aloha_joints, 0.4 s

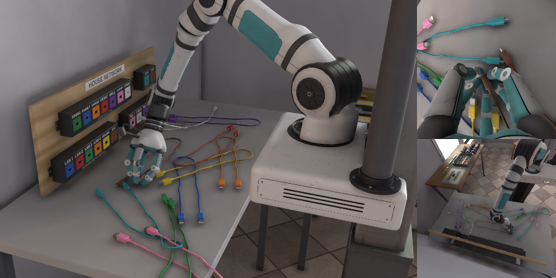R joints 26 57 93 41 54 34, 563 -95 20, 1 59 -81, -2 -81 -59, 15, tips 0 -23 147, 14 -4 147, 7 10 147, -7 9 147, -14 -5 147. Torso joints 731. Base. Camera -10 988 707, 29 -86 -41, -94 -33 3
[0.453, 1.000, 1.620, 0.716, 0.949, 0.590, 0.10, 0.000, -0.023, 0.147, 0.014, -0.004, 0.147, 0.007, 0.010, 0.147, -0.007, 0.009, 0.147, -0.014, -0.005, 0.147, 0.731, 0.000, 0.000, 0.000]

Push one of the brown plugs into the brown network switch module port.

[0.451, 0.992, 1.626, 0.712, 0.947, 0.597, 0.05, 0.000, 0.002, 0.134, -0.014, 0.004, 0.126, -0.009, -0.012, 0.126, 0.011, -0.015, 0.125, 0.015, 0.004, 0.126, 0.731, 0.000, 0.000, 0.000]
